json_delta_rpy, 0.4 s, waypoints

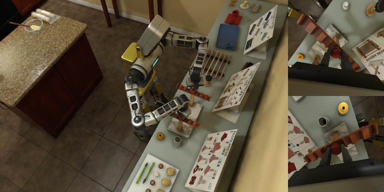R 419 -225 249, 0 0 -100, -97 25 0, 31. L 412 6 250, 1 0 -100, 85 53 0, 31. Base. Camera 633 -856 1572, -33 42 -84, 87 49 -10

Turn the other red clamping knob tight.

{"right": {"position": {"x": 0.5, "y": 0.0, "z": 0.0}, "rotation": {"roll": 0.0, "pitch": -0.2, "yaw": -0.4}, "grip": 0.17}, "left": {"position": {"x": 0.2, "y": 0.1, "z": -0.1}, "rotation": {"roll": 0.1, "pitch": 0.0, "yaw": -0.4}, "grip": 0.37}}
